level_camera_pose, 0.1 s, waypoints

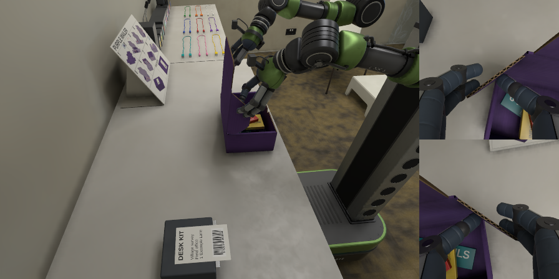R 60 373 804, -61 79 6, 5 -4 100, 21, tips 0 -19 146, 12 18 147, -12 20 147. L 78 372 527, -60 79 -15, -19 5 98, 18, tips 0 18 145, 12 -16 146, -12 -18 147. Base. Camera 571, -2 68 73, 100 3 0
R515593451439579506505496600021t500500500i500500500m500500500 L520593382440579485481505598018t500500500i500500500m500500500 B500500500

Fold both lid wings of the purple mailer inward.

R515593451439579506504495600006t500501500m500493498 L520593382440578485482504598016t500499500i500502500m500503499 B500499500
